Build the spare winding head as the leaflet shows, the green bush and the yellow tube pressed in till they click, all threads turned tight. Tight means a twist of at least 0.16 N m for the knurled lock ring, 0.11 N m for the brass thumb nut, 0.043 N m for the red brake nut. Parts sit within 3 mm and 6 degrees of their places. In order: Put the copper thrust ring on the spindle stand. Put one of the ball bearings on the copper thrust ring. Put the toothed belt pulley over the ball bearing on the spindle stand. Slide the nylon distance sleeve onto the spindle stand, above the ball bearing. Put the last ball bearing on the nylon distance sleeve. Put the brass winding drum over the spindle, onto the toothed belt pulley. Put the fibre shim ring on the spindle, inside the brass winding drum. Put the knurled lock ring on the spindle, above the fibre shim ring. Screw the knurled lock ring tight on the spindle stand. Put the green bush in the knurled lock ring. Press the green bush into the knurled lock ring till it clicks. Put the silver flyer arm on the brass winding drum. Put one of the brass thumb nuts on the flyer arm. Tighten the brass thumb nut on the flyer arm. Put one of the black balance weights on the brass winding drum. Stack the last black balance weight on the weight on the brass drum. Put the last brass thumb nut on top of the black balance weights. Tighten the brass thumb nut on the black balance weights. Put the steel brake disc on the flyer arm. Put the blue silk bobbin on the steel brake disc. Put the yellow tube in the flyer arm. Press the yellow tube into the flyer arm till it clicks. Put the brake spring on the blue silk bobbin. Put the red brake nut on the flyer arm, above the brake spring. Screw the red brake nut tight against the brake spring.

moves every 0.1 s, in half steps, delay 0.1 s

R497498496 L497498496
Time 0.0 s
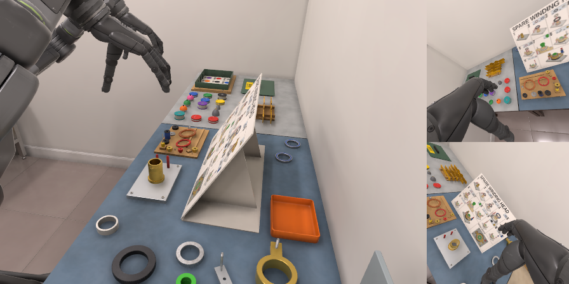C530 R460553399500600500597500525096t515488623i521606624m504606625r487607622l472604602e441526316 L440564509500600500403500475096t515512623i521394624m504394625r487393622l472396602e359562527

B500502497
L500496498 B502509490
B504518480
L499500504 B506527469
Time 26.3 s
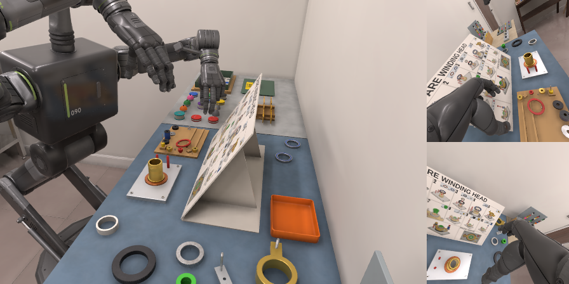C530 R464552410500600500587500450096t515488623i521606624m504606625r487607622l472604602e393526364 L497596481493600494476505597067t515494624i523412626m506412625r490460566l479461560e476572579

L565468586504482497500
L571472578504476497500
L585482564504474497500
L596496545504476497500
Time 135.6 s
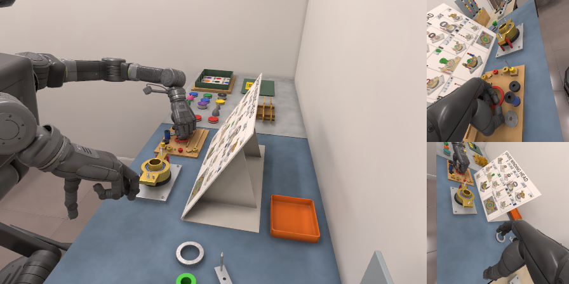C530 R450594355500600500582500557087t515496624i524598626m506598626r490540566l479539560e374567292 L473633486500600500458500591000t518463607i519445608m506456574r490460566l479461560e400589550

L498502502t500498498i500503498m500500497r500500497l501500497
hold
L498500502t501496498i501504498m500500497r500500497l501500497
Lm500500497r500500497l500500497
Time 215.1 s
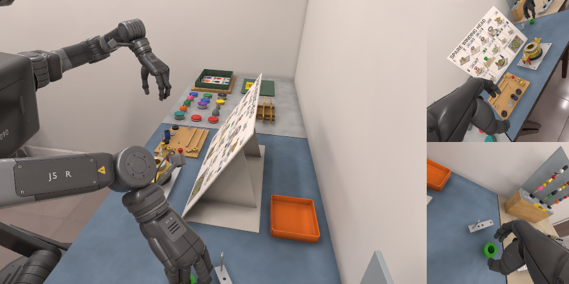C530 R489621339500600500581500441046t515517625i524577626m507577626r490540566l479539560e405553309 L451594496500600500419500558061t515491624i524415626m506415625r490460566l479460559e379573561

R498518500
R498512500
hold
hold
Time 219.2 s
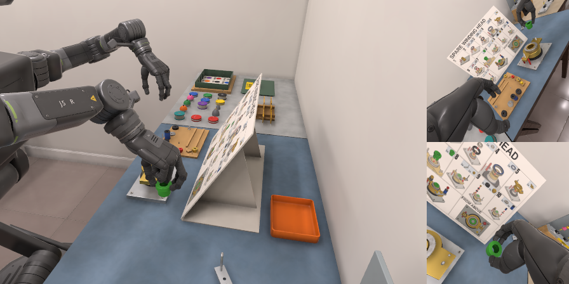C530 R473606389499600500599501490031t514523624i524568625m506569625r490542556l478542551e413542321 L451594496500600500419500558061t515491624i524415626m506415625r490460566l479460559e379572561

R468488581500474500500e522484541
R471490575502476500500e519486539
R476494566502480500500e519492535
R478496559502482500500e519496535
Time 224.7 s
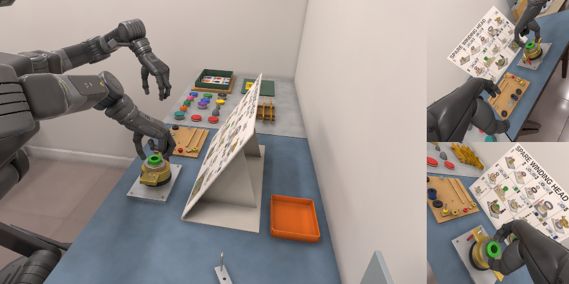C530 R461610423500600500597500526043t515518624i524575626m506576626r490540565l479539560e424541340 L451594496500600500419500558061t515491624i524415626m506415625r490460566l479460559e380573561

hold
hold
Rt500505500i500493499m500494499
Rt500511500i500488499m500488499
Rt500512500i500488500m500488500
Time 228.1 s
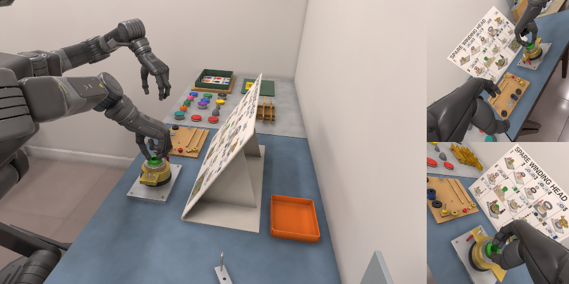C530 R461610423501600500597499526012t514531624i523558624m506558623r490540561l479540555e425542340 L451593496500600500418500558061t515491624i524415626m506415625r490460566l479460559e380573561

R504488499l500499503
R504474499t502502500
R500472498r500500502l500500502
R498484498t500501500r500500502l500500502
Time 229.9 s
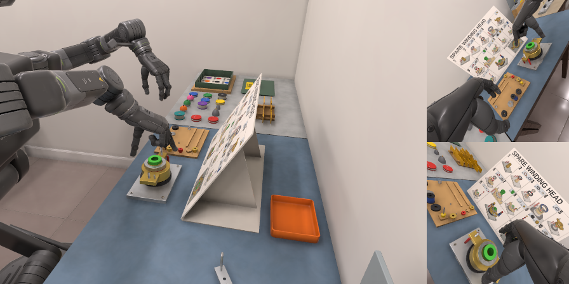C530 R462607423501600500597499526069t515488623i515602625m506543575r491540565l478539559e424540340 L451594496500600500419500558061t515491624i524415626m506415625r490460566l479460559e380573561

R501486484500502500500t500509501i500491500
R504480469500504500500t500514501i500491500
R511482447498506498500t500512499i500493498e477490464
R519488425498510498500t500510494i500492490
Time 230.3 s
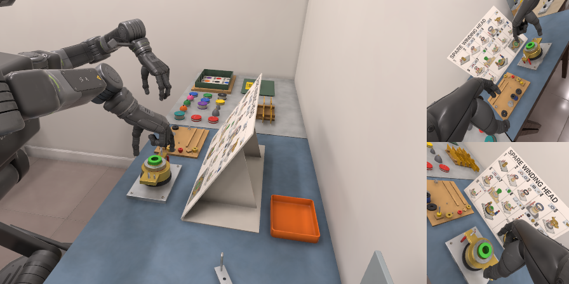C530 R463604419501600500597499524052t515500625i515591626m506543575r491540565l478539559e422540337 L451594496500600500418500558061t515491624i524415626m506415625r490460566l479460559e380573561

R525494406498512500500t500510488i500488482
R529498393496512501500t501511484i501490484
R534502388496510499500t501510488i501491492e457518433
R536504389496508499500t500506494i500497499e456516441
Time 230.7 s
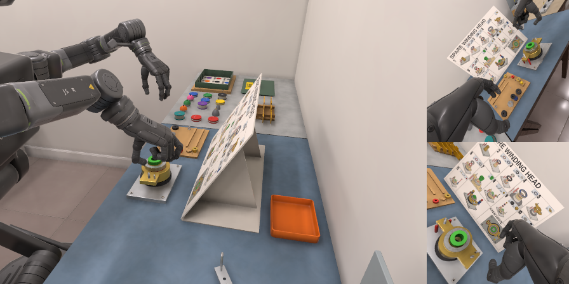C530 R469603399501600498599499516031t516514610i516577608m506543575r491540565l478539559e415541325 L451594496500600500419500558061t515491624i524415626m506415625r490460566l479460559e379573561

R541506393494504499500t500503498i500496500
R544510396494498499500t500503499i500499500
R551516401494490499500i500497499m500500499
R557522404493484497500i500499500
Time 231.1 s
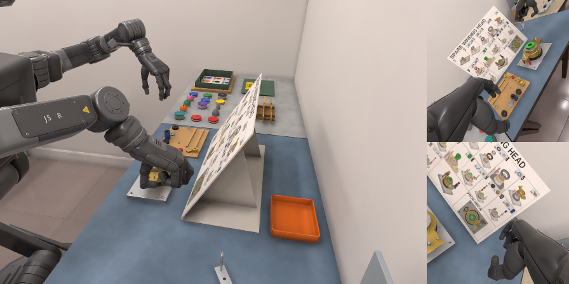C530 R477605377502600494599499515023t516520606i517573608m506543575r491540565l478539559e407546313 L451594496500600500418500558061t515491624i524415626m506415625r490460566l479460559e380573561

R562530409493482497500i500497499e488528480
R566538415495482497500t500498500i500500501e496524489
R567542421495486497500t501501500i500501500m500500501
R569546424496490499500i500501500 L498500500
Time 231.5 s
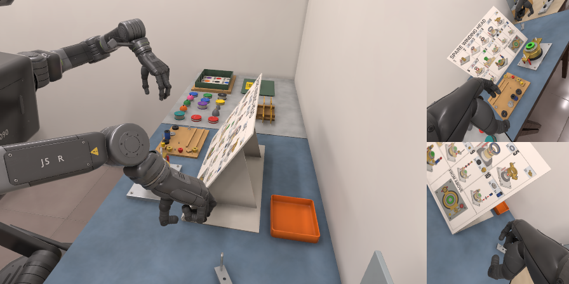C530 R491612359504600491596499527022t516520606i517571608m506543574r491540565l478539559e403552308 L451594496500600500418500558061t515491624i524415626m506415625r490460566l479460559e379573561

R571544432496494499500t500502500
R568544439495496497500
R556542449
R542536462
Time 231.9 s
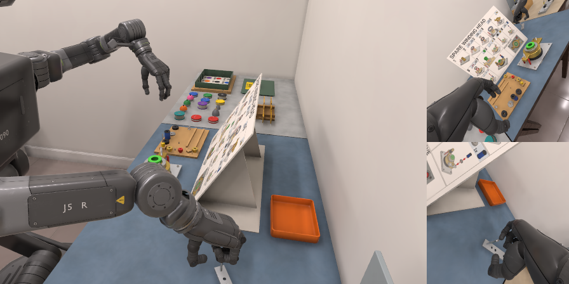C530 R505622344505599488595499531021t517522606i517572607m506543575r491540565l478539559e408559310 L451594496500600500419500558061t515491624i524415626m506415625r490460566l479460559e379573561

R524528477
R514520487
R503510495498500498500
hold
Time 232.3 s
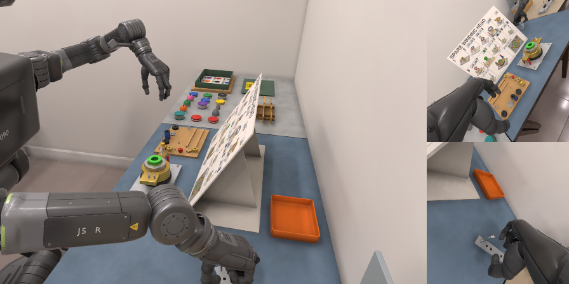C530 R510628340505599488595499531021t517522606i517572607m506543575r491540565l478539559e412564313 L451594496500600500419500558061t515491624i524415626m506415625r490460566l479460559e379573562

R498496500
hold
hold
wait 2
R498498502
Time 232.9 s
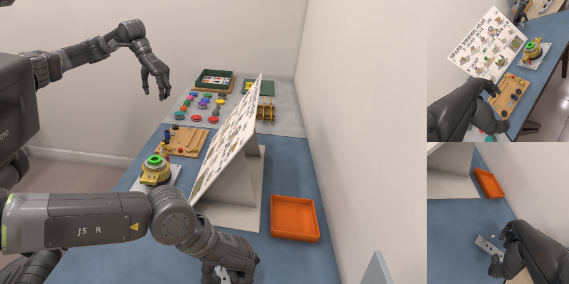C530 R510628340506599487595499531021t517522606i517572607m506543575r491540565l478539559e412564313 L451594496500600500418500558061t515491624i524415626m506415625r490460566l479460559e379573562

hold
R498498502
hold
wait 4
R496502499502498500500
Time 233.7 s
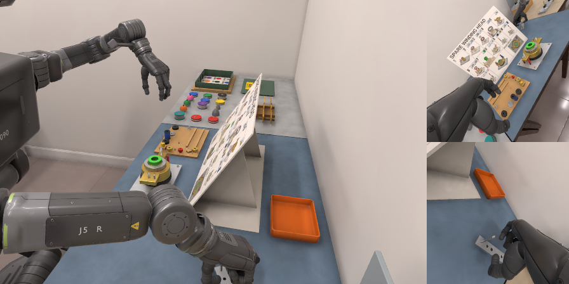C530 R510628340506599487595499531021t517522606i517572607m506543575r491540565l478539559e412564313 L451594496500600500419500558061t515491624i524415626m506415625r490460566l479460559e379573562

R496508499
R496518499e502502502
R496522499
R496516501
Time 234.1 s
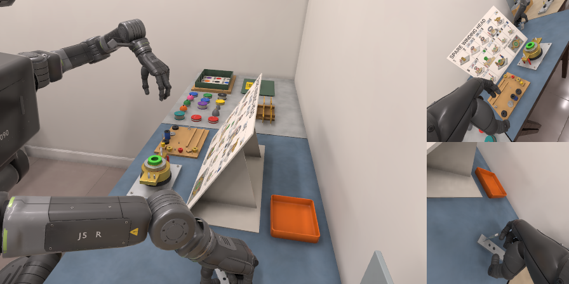C530 R510631340506599488595499532021t517522606i517572607m506543575r491540565l478539559e412564313 L451594496500600500419500558061t515491624i524415626m506415625r490460566l479460559e379573562

R498508500
R498504500
R498504500
R498504500
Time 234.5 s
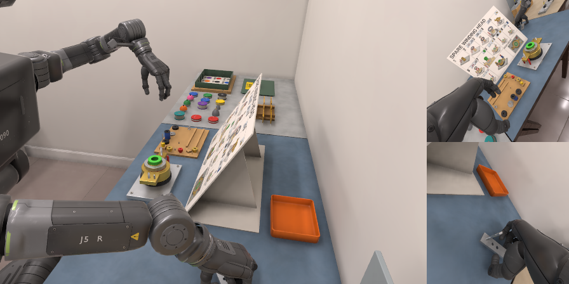C530 R510634340506599488595498532021t517522606i517572607m506543575r491540565l478539559e413565313 L451594496500600500419500558061t515491624i524415626m506415625r490460566l479460559e379573561

R498504498
R498504498
R498504500
hold
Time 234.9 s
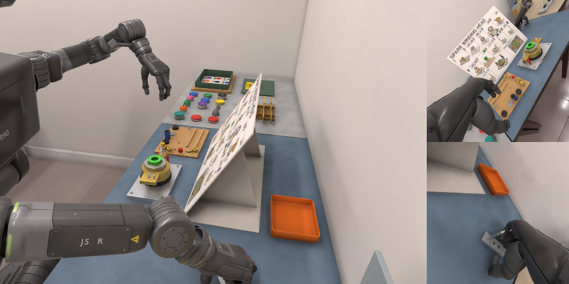C530 R509635340506599488595498532021t517522606i517572607m506543575r491540565l478539559e413566313 L451594496500600500419500558061t515491624i524415626m506415625r490460566l479460559e379573561

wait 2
Rt501505500i501496500
R498500500
Ri500496500
R498500498t500502500i500496501
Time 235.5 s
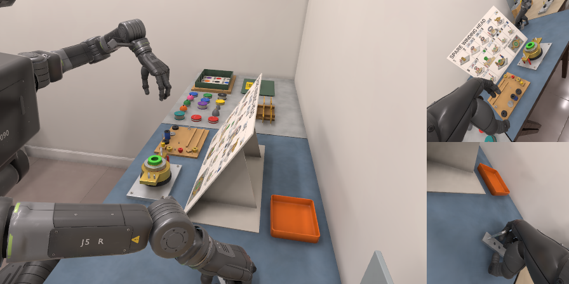C530 R510635340506599488595498532016t517525606i518569607m506543575r491540565l478539559e413566313 L451594496500600500418500558061t515491624i524415626m506415625r490460566l479460559e379573561

Ri500496501
Rt500502500i500495500
R498502498t500503500i500495500
Rt500504500i500495500
Rt500499500i500498500
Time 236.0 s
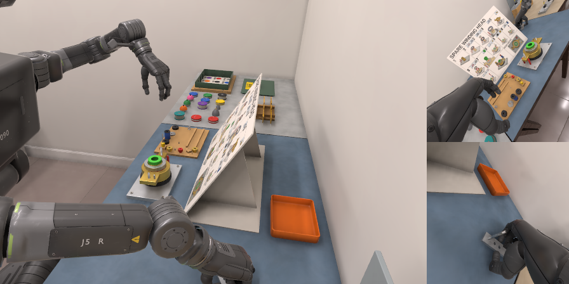C530 R510635340506599488595498532010t517528606i518564608m506543575r491540565l478539559e413566313 L451594496500600500418500558061t515491624i524415626m506415625r490460566l479460559e379573561

Rt500500499i500498499m500500499
Rt501503498i501496498m500500497r500500497l501500498
Ri501497499m500500497
Ri500496499m500500497r500500497l501500497
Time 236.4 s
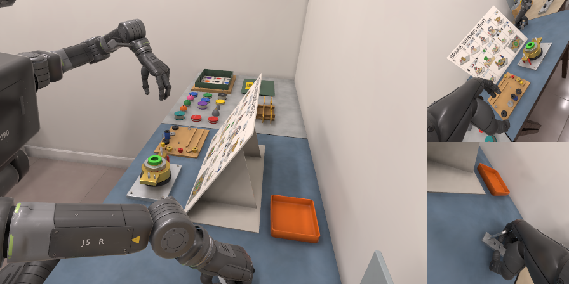C530 R510635340506599488595498532009t517529606i518563607m506543572r491540564l479539558e413566313 L451594496500600500419500558061t515491624i524415626m506415625r490460566l479460559e379573561

Ri500496499m500500497r500500497
Rm500500497l500500498
R498500498m500500497r500500497l500500498
hold
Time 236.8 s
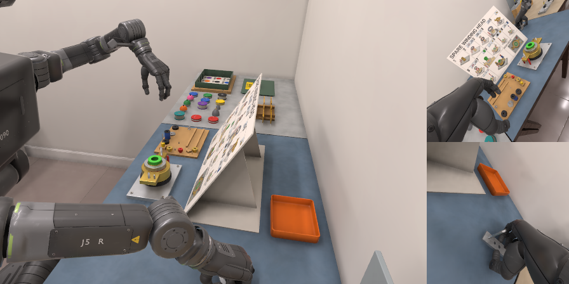C530 R510635340506599488595498532008t518530606i518563607m506543569r491540561l479539555e413566313 L451594496500600500419500558061t515491624i524415626m506415625r490460566l479460559e379573561

Rt499502499m500500497r499501498l500501498
hold
R498498498
R498494498m500501499r500501499l500501499
R498490498
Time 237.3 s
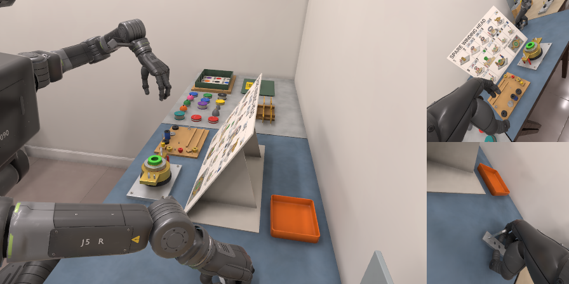C530 R510635340506599488595498532008t518530606i518563607m506543565r490541558l479540553e413566313 L451594496500600500418500558061t515491624i524415626m506415625r490460566l479460559e379573561

R494482501500498500500
R489476508500496498500
R481474516500492498500
R471476522500490500500
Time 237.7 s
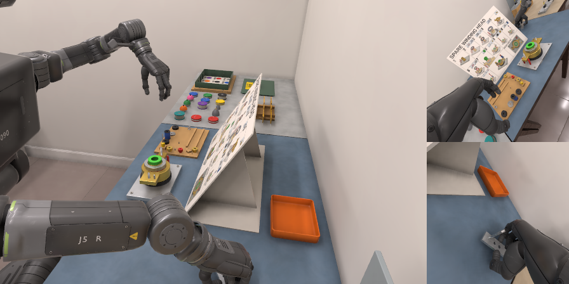C530 R509633341506599488594498534009t518530606i518563608m506544565r490541558l478541552e412565312 L451594496500600500419500558061t515491624i524415626m506415625r490460566l479460559e379573561

R463476529500488500500
R458478534500484500500
R450478540500482500500
R444478547500480502500
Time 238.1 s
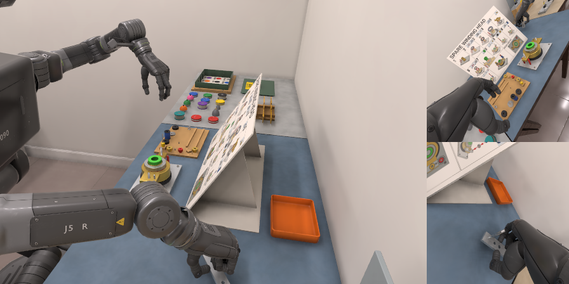C530 R502628346508599488591498542009t518530606i518563608m506544565r490541558l478541552e408563309 L451594496500600500419500558061t515491624i524415626m506415625r490460566l479460559e379573561

R438476552500478502500e477486484
R434474559500476500500e477482486
R431474566500472500500
R432472574502472500500
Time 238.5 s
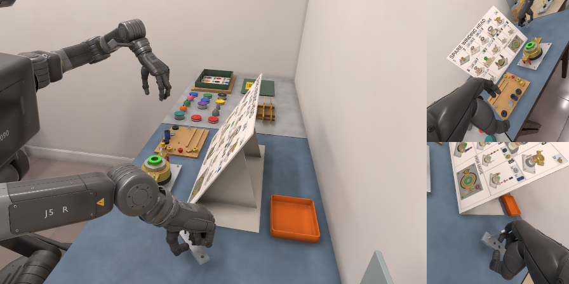C530 R490624357509599489583498555009t518530606i518563608m506544565r490541558l478541552e403560306 L451594496500600500419500558061t515491624i524415626m506415625r490460566l479460559e379573561

R438470581502474502500
R443468588500474502500
R456466592500476500500e527476525
R467466598500478500500e535470534
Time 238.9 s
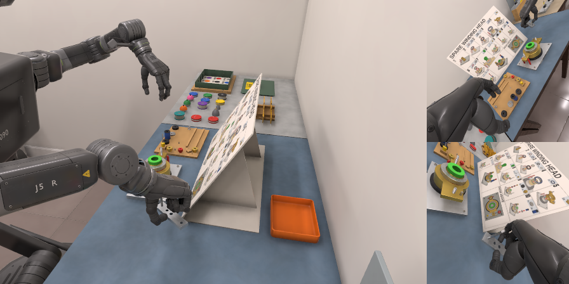C530 R478618374511599492571498570009t518530606i518563608m506544565r490541558l478541552e402558305 L451594496500600500419500558061t515491624i524415626m506415625r490460566l479460559e379573561

R478468600502482500500e543472545
R486470602502484500500e549472554
R491472603502484502500
R493474605500482500500
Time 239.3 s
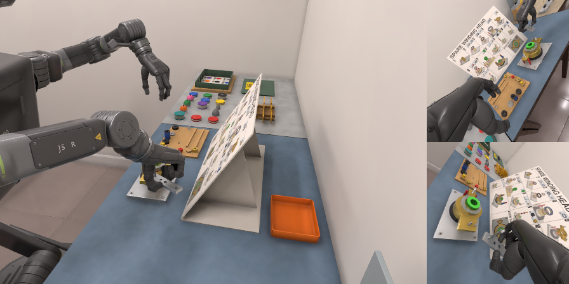C530 R473612394512599493561498579009t518530606i518563608m506544565r490541558l478541552e410552314 L451594496500600500419500558061t515491624i524415626m506415625r490460566l479460559e380573561

R495482603500480500500
R497488604502478500500e550492574
R501494604502478500500e547496577
R501498606502476500500e546504581
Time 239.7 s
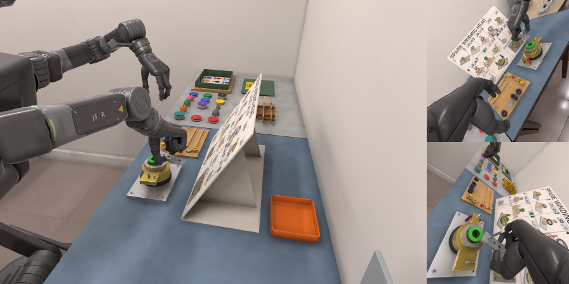C530 R473608416512599495549498587009t518530606i518563608m506544565r490541558l478541552e421549328 L451594496500600500418500558061t515491624i524415626m506415625r490460566l479460559e380573561

R505504603502476500500e544516583
R510510600502478500500e540524584
R516520599502480500500e537530591
R520524598502482498500
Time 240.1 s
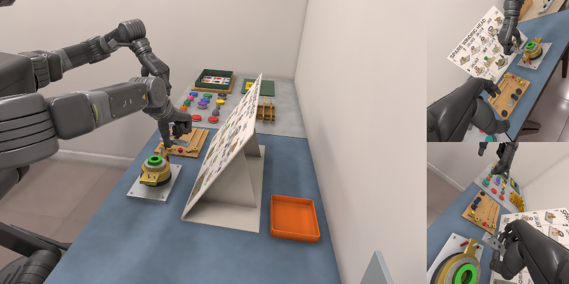C530 R475610438513599498534498594009t518530606i518563608m506544565r490541558l478541552e430551345 L451594496500600500418500558061t515491624i524415626m506415625r490460566l479460559e379573561

R521526594502486498500
R520532588502490500500
R521532581502494500500
R522532573502496498500
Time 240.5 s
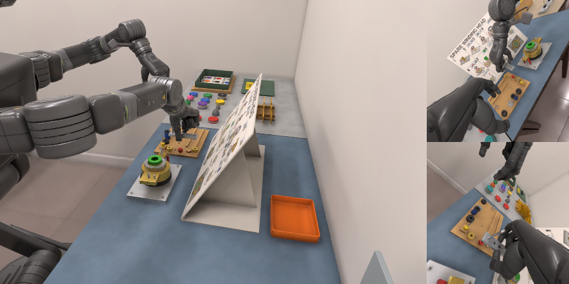C530 R480616458513599500524497597009t518530606i518563608m506544565r490541558l478541552e436560364 L451594496500600500418500558061t515491624i524415626m506415625r490460566l479460559e380573561

R520528563
R516528556500498498500
R513526548e494548564
R512524541e492552556
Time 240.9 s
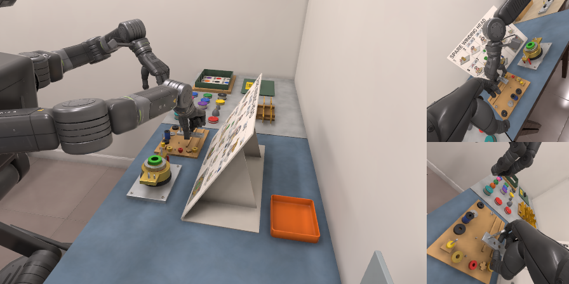C530 R484623473513599500521497598009t518530606i518563608m506544565r490541558l478541552e437567381 L451594496500600500418500558061t515491624i524415626m506415625r490460566l479460559e380573561

R510524531502500500500
R509520525
R503516518
R502512510
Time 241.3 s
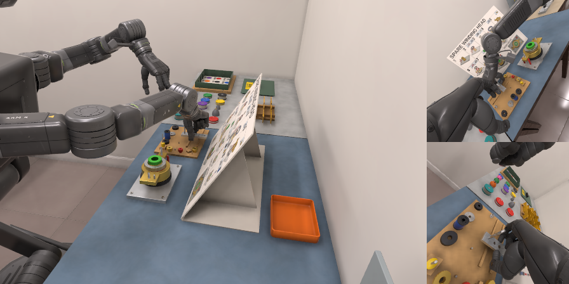C530 R487628480513599500521497598009t518530606i518563608m506544565r490541558l478541552e435576391 L451594496500600500418500558061t515491624i524415626m506415625r490460566l479460559e380573561

R500510502
R498508498
R497504496
R498502498
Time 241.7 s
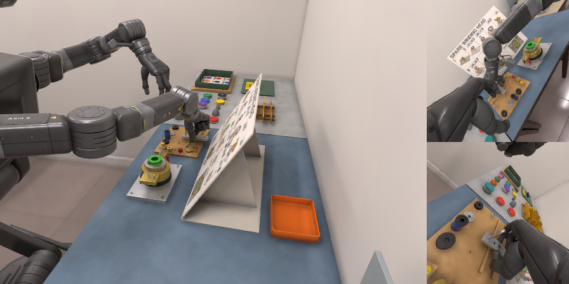C530 R487631482513599501521497598009t518530606i518563608m506544565r490541558l478541552e435578393 L451594496500600500419500558061t515491624i524415626m506415625r490460566l479460559e380573561

R498500498
hold
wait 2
Rt499501499r500501500
Rt500501500i500499500
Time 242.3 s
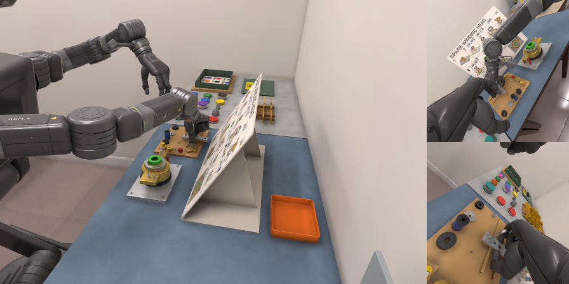C530 R487631482513599501521497598009t517530606i518563608m506544565r490541558l478541552e435578393 L451594496500600500419500558061t515491624i524415626m506415625r490460566l479460559e380573561

Rt500499500i500501500r500499500
Rt500498500r500499500
Rt500498500i500502500
Rt500497500i500503500
